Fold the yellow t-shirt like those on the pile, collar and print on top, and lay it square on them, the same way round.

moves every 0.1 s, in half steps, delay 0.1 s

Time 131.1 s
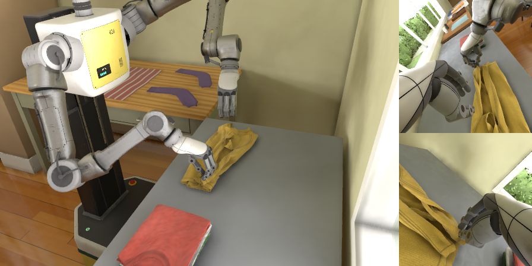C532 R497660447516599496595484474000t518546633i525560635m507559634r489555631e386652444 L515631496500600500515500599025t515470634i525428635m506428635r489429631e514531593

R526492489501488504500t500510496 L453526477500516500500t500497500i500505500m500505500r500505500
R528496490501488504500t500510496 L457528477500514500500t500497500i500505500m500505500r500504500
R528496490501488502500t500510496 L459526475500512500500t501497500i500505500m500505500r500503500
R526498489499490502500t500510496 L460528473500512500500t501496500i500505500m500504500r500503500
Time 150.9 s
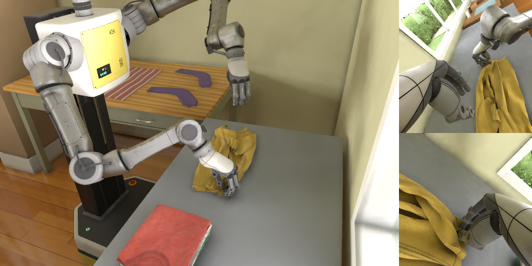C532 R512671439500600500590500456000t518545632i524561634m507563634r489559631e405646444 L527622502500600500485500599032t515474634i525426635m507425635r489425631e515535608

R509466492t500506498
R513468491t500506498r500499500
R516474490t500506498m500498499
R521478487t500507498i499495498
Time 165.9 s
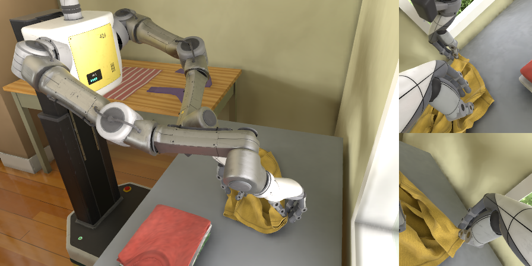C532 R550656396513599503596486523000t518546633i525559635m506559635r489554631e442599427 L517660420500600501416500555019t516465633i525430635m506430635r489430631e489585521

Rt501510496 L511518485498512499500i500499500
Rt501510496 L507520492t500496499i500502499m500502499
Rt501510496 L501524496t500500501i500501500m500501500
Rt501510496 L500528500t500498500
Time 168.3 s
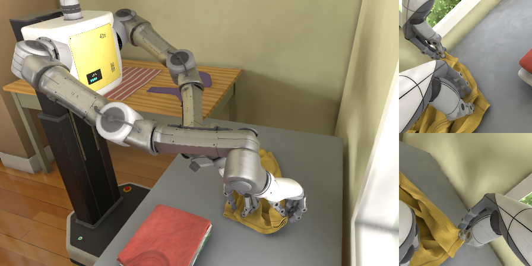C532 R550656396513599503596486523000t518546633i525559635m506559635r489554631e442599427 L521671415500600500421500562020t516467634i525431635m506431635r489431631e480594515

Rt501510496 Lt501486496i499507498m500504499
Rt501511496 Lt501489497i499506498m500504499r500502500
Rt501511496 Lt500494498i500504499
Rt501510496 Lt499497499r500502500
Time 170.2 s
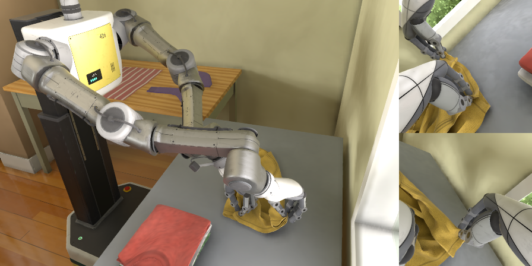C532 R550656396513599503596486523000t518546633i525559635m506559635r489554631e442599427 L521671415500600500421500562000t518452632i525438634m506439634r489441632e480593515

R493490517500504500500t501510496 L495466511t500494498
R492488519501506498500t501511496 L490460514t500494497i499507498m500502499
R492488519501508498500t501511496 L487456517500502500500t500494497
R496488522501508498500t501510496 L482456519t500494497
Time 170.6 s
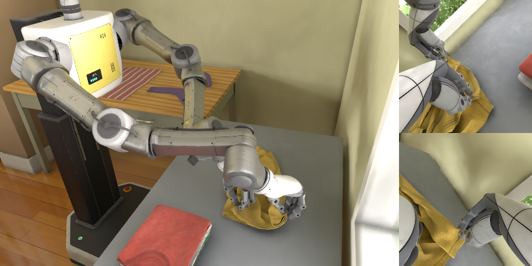C532 R550655398514599503597486521000t518546633i525559635m506559635r489554631e439603425 L520665416501600499421501562000t518452632i525438635m506439634r489442632e485589518

R497488524501508498500t501510496 L474462524502504501500t500493498
R497488522501508498500t501510496 L466468529502506501500t500493498m500501500e529470530
R498486520498508499500t501510496 L459470533500508500500t500493498e531470528
R496488520498508499500t501510496 L455472537499510502500t500493498
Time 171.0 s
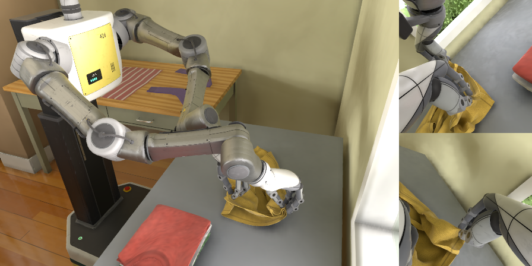C532 R550654401515599503598485516000t518546633i525559635m506559635r489554631e434608423 L516658420501600500423501563000t518453632i525439635m506440634r489442632e492582524

R497488522501508498500t501510496 L454476536501510502500t500493497r500501500
R498488520501508498500t501511496 L455478537502510501500t500493497m500502499
R498488520501508498500t501511496 L456480535500510500500t500493497i498507498
R498488520501508498500t501511496 L458482535500510500500t500493497e519484529
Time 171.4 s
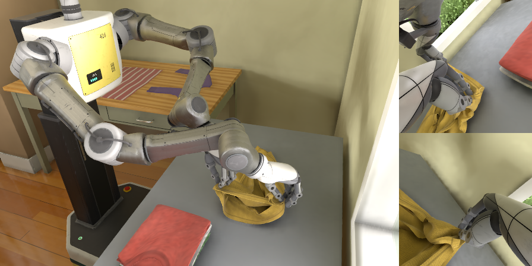C532 R550651405516599501598484509000t518546633i525559635m506559635r489554631e432612423 L506652427501600500427501569000t518452632i525439635m506440634r489443632e499577532

R499488523501508498500t501510496m500497499 L457484537498510499500t500493498e519488529
R497488522501508498500t501510496 L459484538497510497500t500492497e518492531
R498488520500506500500t501510496 L461486540497508497500t500492497e516492530
R499488518500506500500t501510496 L461488538495508496500t500492497i499507497
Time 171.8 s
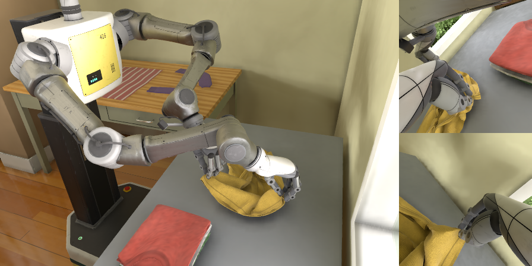C532 R550649409517599501599483504000t518546633i525559635m506558634r489554631e431615423 L498649435503600497433504574000t518453632i524439635m506440634r489443632e503574538

R499490518499506498500t501510496 L464492535495508496500t500492497
R499494516501506498500t501511496 L472494529497506497500t500492497
R498494512500504500500t501511496 L479494521498504499500t500492497
R498496506t501511496 L488496513498502499500t500492497
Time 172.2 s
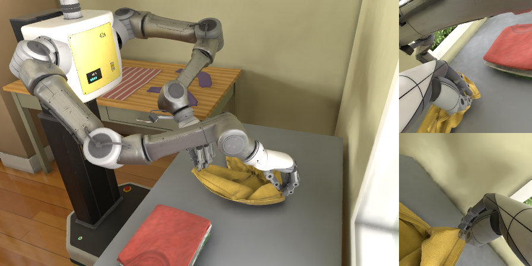C532 R550648412518598500598482500000t518546633i525559635m506558635r489554631e430616424 L492647441505600494436508577000t518452632i525439635m507440634r489443632e506574544

Rt501510496 Lt500492497
R499496504t501510496 L497500503t500493497
Rt501510496 Lt500493497
Rt501511496 Lt500493497
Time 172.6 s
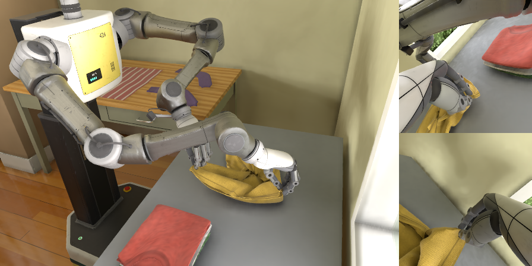C532 R550648413517599500599483498000t518546633i525559635m506558635r489554631e430616425 L490647443506600493437509577000t518452632i525439635m507440634r489443632e507574545

Rt501511496 Lt500492497
Rt501510496 Lt500492498
Rt501510496 Lt500492498
Rt501510496 L500498500t500493497
Rt501511496 Lt500493497r500501500
Rt501511496 Lt500493497
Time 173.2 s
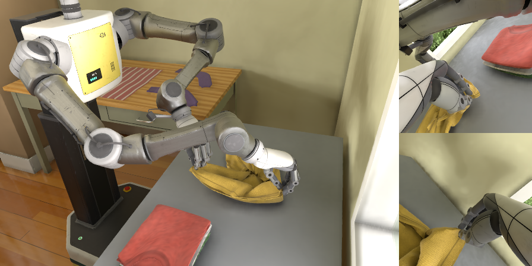C532 R550647413517599500599483499000t518546633i525559635m506558635r489554631e430616425 L490647442506600493437509577000t518452632i525438635m507440634r489443632e506574545

Rt501510496 Lt500492497m500503499
Rt501510496 Lt500492497
Rt501510496 Lt500492497
Rt501511496 Lt500492497
Rt501511496 Lt500492497
Rt501510496 L499496504t500492497
R499492504t501510496 L499494504500502500500t500492497
R498488506499500498500t501510496 L498490506501504498500t500492497
R500482508t501511496 L497484510501504498500t500492497
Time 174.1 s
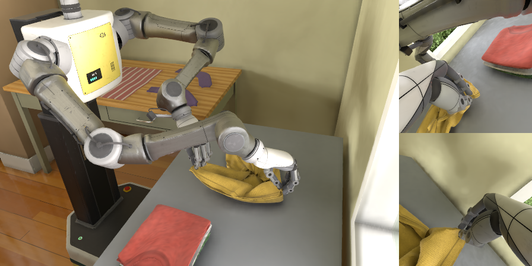C532 R550647413517598500598483499000t518546633i525559635m506558635r489554631e430616425 L490647443506600493438509578000t518452632i525438635m507440634r489444632e507574545

R499480510501500496500t501511496 L496478513498506499500t500492497
R500470513499500496500t501511496 L495472515498508499500t500492497e509480519
R499466516500500494500t501510496 L496466520498510499500t500492497e510470522
R500456521500500494500t501510496 L495458524498514499500t500492497
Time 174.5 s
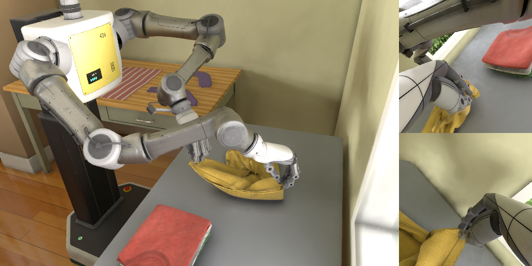C532 R551642415520598499598480499000t518546633i525559635m506558635r489554631e430616424 L489642445506599492442510581000t518452632i525438635m507440634r489444632e508571548

R501450523500500492500t501510496 L496450528498516499500t500492497
R504444528500500492500t501511496 L495446532498516499500t500492497
R505442531500500492500t501511496 L496442534497518497500t500492497
R507440533501500490500t501511496 L497440537496518499500t500492497e511452553
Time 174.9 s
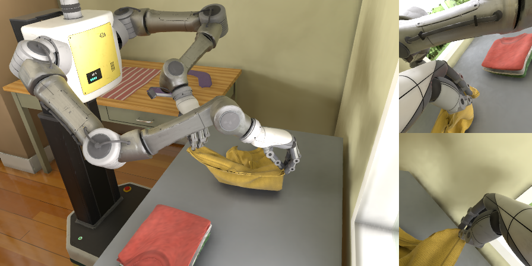C532 R551634418525597500597475498000t518546633i525559635m506558635r489554631e430616424 L489634449506599490450512586000t518452632i525438635m507440634r489444632e511564555

R507438533499500489500t501510496e512488502 L500438540496518499500t500492497e506450556
R508438536499500489500t501510496e514484502 L502436540498518499500t500492497
R510434536501500490500t501511496 L504436541496518499500t500492497
R509440538500500492500t501511496 L506440542496518499500t500492497
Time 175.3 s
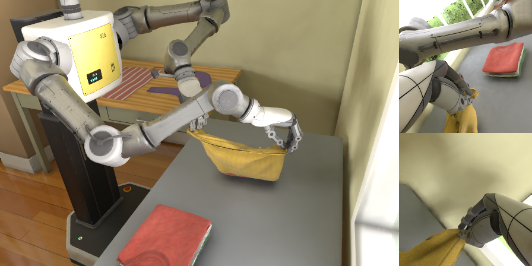C532 R554621425532595499595468498000t518546633i525559635m506558635r489554631e432614424 L489621457506599486462515591000t518452632i525438635m507440634r489444632e513554566

R511440539500500492500t501511496 L509440540496518499500t500492497
R513440539498500491500t501511496 L511438541496518499500t500492497
R513438539499500489500t501511496 L513438541496518499500t500492497
R514436544501500490500t501511496 L516436544496518499500t500492497
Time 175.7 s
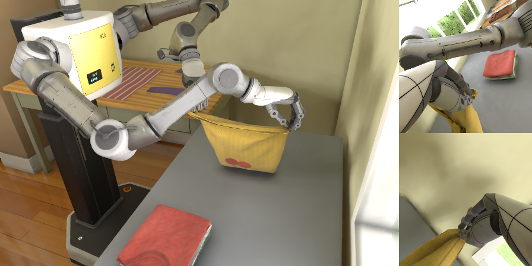C532 R557608433538592499592462498000t518546633i525559635m506558635r489554631e436611426 L492607466505598482476519595000t518452632i525438635m507440634r489444632e513545580

R513436546501500490500t501511496 L515436546494518500500t500492497e479444569
R515436546499500489500t501511496 L517436549494518500500t500492497e475442570
R517434549499500489500t501511496 L518434549494520500500t500492497
R518436549501500490500t501511496 L520436552494520498500t500492497
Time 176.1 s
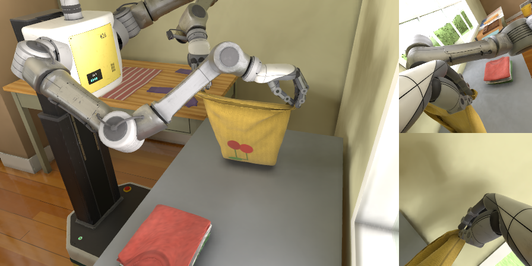C532 R561595443545589499589455498000t518546633i525559635m506558635r489554631e441607430 L496594475503597477489523597000t518452632i525439635m507440634r489444632e509534595

R520436552501500490500t501511496 L522436553494518498500t500492497
R519438554500500492500t501511496 L521440554496516501500t500492497
R520440552498500491500t501511496 L522440553496514501500t500492497
R519444554498500491500t501511496 L522442553496514499500t500492497
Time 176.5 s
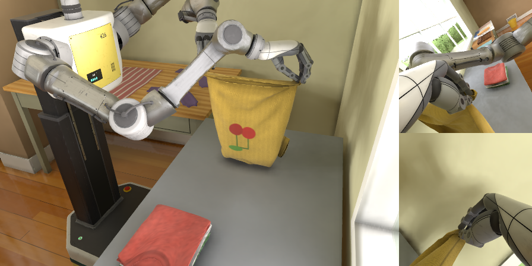C532 R566582454550587499587450498000t518546633i525559635m506558635r489554631e447601436 L501582486500596472501528596000t518452632i525439635m507440634r489444632e501520609

R519446554500500492500t501511496 L521448554496512499500t500492497
R523450555t501511496 L519454556498512501500t500492497
R523456555499500496500t501511496e526456531 L521456556498510501500t500492497
R523456555499500496500t501511496e522448523 L521458556500510500500t500492497
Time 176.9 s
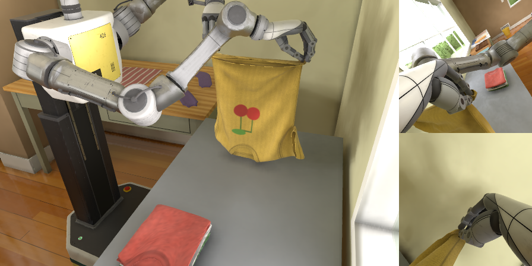C532 R572571465554584499584446499000t518546633i525559635m506558635r489554631e453594443 L506571497497595469509531594000t518452632i525439635m507440634r489444632e496520621

R519458554t501511496e519444520 L521460554500508500500t500492497
R519458556501500496500t501511496e520440523 L521462554500508500500t500492497
R521462556501500496500t501511496e521446534 L522464557499506502500t500492497
R524464558501500496500t501511496 L524464558499506502500t500492497
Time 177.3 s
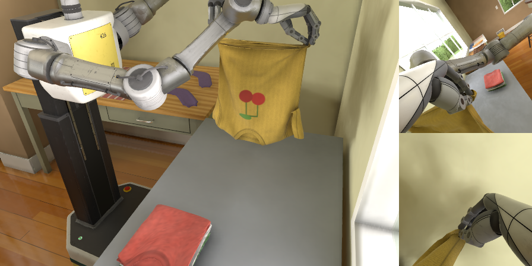C532 R577563476555583498583445498000t518546633i525559635m506558635r489554631e458583448 L512563509496595468515533593000t518452632i525439635m507441634r489444632e494526631

R524466559t501511496 L526466558500506500500t500492497
R522470557t501511496 L524470558500504500500t500492497
R522472553499500498500t501511496 L521474554500502500500t500492497e487506521
R517476547t501511496 L519478548500502500500t500492497e488504517
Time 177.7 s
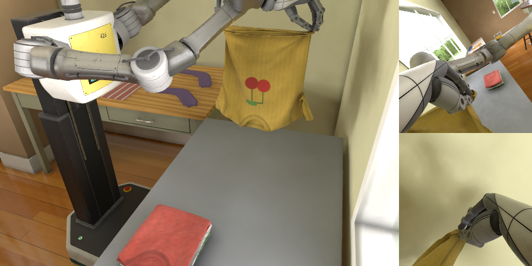C532 R583558487556583499583444498000t518546633i525559635m506558635r489554631e462574458 L517557520495594467517534593000t518452632i525439635m507441634r489444632e491529638

R514480542t501511496 L517480541500502500500t500492497e492504512
R512484535501500498500t501511496 L513484533t500492497
R508488528t501511496 L510488528t500492497
R504490522t501511496 L506492521t500492497
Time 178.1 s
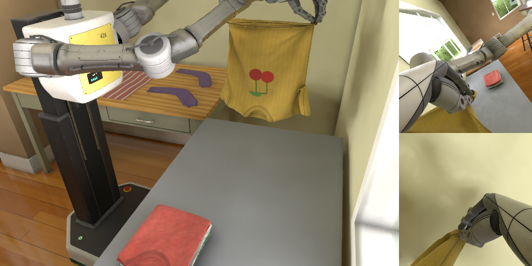C532 R588554497557582498582443499000t518546633i525559635m506558635r489554631e464567468 L522553530494594466518534592000t518452632i525439635m507441634r489444632e488529642

R502492513501500498500t501511496 L504492514t500492497
R500494508t501511496 L500494506t500492497
Rt501511496 L499496502t500492497
Rt501511496 Lt500492497
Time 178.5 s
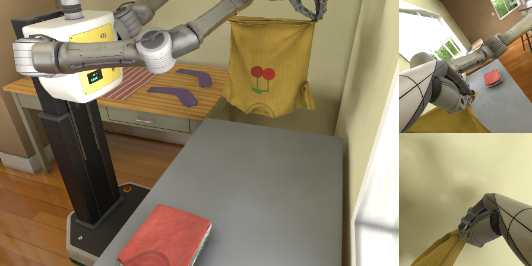C532 R589553500557582499582443498000t518546633i525559635m506558635r489554631e464565472 L523552532494594467518534592000t518452632i525439635m507441634r489444632e487530643

R496498499t501511496 Lt500492497
R496498499t501511496 Lt500492497
Rt501511496 Lt500492497
Rt501511496 Lt500492497
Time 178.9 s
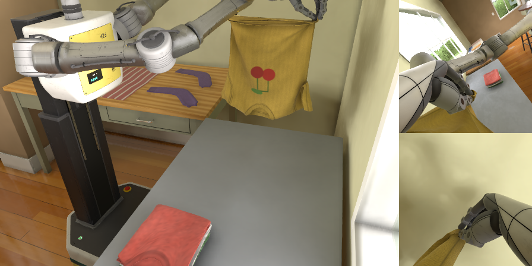C532 R589553500557582499582443498000t518546633i525559635m506558635r489554631e464565473 L524552533494594467518534592000t518452632i525439635m507441634r489444632e487530643

Rt501511496 Lt500492497
Rt501511496 Lt500492497
R493498496t501511496 L493496496t500492497
R492498493t501511496 Lt500492497
